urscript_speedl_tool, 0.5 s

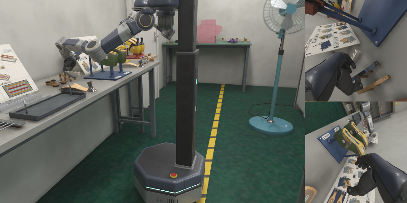R -237 80 1910, -48 86 16, -32 0 -95, 70, tips 15 4 124, 21 89 125, 4 89 125, -13 90 122, -27 90 109. L -585 289 1548, -46 87 15, -32 0 -95, 12, tips 18 -28 106, 18 -66 108, 6 -43 74, -10 -40 66, -22 -39 60. Base. Camera 1203, -1 32 95, 100 3 0

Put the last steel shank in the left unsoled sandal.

speedl(in_tool([0.000, 0.000, 0.000, 0.00, 0.00, 0.00]), a=5) # right
rq_move(68) # right
set_thumb([0.000, 0.000, 0.000]) # right
set_index([0.000, 0.000, 0.000]) # right
set_middle([0.000, 0.000, 0.000]) # right
set_ring([0.000, 0.000, 0.000]) # right
set_little([0.000, 0.000, 0.000]) # right
speedl(in_tool([0.010, -0.003, 0.026, 0.00, 0.00, 0.00]), a=5) # left
rq_move(222) # left
set_thumb([0.000, 0.000, 0.000]) # left
set_index([0.000, 0.000, 0.000]) # left
set_middle([0.000, 0.000, 0.000]) # left
set_ring([0.000, 0.000, 0.000]) # left
set_little([0.000, 0.000, 0.000]) # left
set_base([0.000, 0.000, 0.000])
